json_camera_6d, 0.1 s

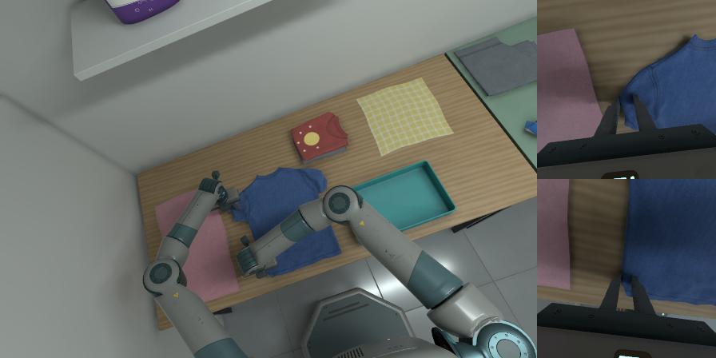R -6 347 1172, 20 36 91, 94 -35 -7, 25. L -149 129 1290, 20 36 91, 93 -35 -6, 31. Base. Camera 1207, -20 -36 -91
{"right": {"position": [-0.006, 0.347, 1.172], "rotation": [-0.289, -0.865, 0.410, 0.936, -0.345, -0.068], "gripper": 0.025}, "left": {"position": [-0.149, 0.129, 1.290], "rotation": [-0.296, -0.863, 0.410, 0.934, -0.351, -0.064], "gripper": 0.031}, "base": [0.000, 0.000, 0.000]}

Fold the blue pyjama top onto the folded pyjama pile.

{"right": {"position": [-0.002, 0.346, 1.175], "rotation": [-0.288, -0.866, 0.409, 0.936, -0.344, -0.068], "gripper": 0.020}, "left": {"position": [-0.144, 0.128, 1.292], "rotation": [-0.295, -0.864, 0.409, 0.935, -0.350, -0.065], "gripper": 0.023}, "base": [0.000, 0.000, 0.000]}
